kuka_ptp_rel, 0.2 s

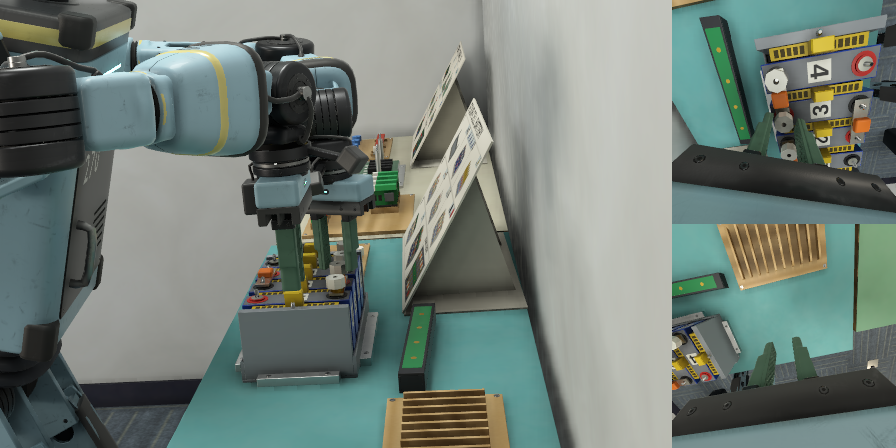R joints 124 70 -110 124 93 -85 -121, 376 -330 208, 0 -2 -100, -10 -99 2, 24. L joints 101 5 -95 89 -95 84 146, 425 -51 135, 1 0 -100, -88 47 -1, 31. Torso joints 484. Base. Camera 440 -1474 572, -1 97 -26, 100 -1 -9

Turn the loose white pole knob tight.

L: PTP_REL {A1 -0.28, A2 0.11, A3 0.32, A4 -0.14, A5 0.08, A6 0.00, A7 5.01}
L: GRIP(19.2)
